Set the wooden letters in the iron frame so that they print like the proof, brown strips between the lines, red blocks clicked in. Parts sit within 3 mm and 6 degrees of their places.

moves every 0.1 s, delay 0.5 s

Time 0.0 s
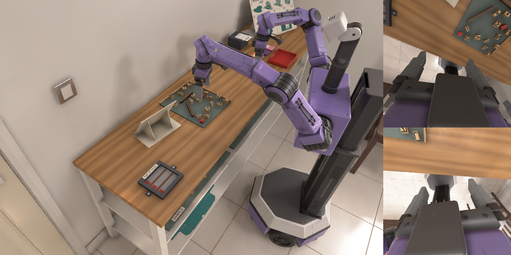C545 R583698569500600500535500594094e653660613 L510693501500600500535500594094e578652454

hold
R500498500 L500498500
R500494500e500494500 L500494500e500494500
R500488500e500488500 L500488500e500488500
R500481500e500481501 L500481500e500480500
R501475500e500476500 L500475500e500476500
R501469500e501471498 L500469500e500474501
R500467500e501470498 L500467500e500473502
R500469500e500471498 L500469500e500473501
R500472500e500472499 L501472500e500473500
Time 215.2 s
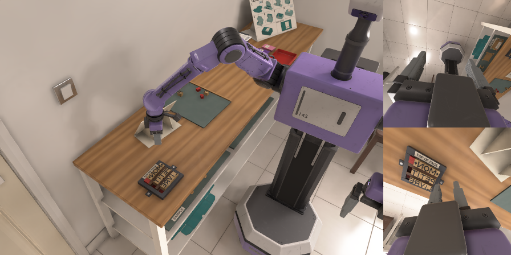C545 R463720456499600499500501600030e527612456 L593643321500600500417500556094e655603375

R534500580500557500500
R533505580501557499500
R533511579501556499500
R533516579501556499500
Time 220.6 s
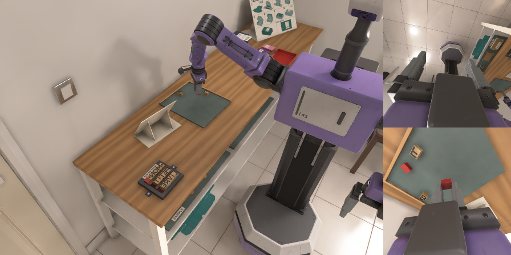C545 R504734551499600500531500405022e514619497 L592643321500600500417500556094e655603375

R471492417499489500500
R471495417499489500500
R470498417499489500500e519506458
R470501417499489500500e516511461
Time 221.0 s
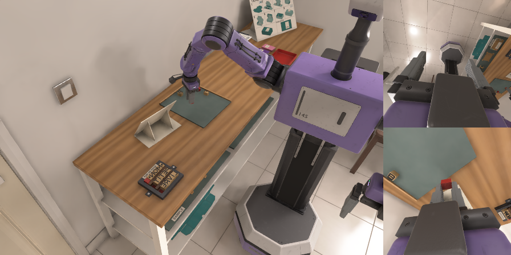C545 R494728525500600501543501410022e519611476 L592644321500600500417500556094e655603375

R470504416499489500500e513515464
R470506416499489500500e510518468
R470509416499489500500
R471512417499489500500
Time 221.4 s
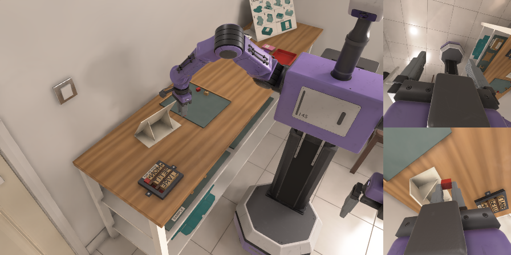C545 R485725498500600501554501416022e527610459 L592643321500600500417500556094e655603375

R471515417499489501500
R470517418499490501500
R470520419499490501500e492539481
R471523421499490500500e488545484
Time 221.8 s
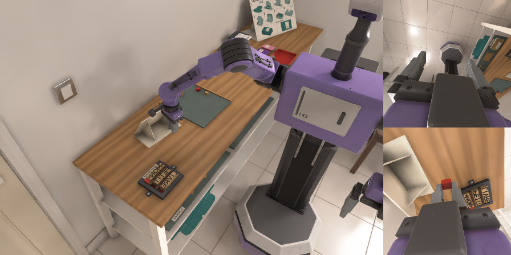C545 R475726470500600501564500424022e532615446 L592643321500600500417500556094e655603375

R475531429499490500500e486549488
R479535440499492501500e484549493
R485530458498494501500e486540497
R490519475
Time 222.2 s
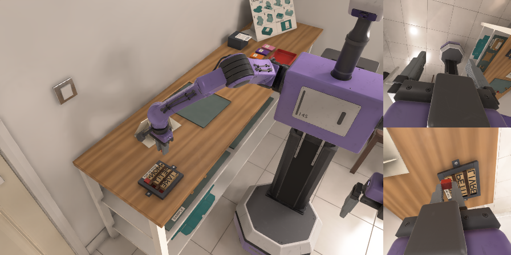C545 R466731443500600501573501432022e532624438 L592643321500600500417500556094e655603375

R494508488
hold
hold
hold
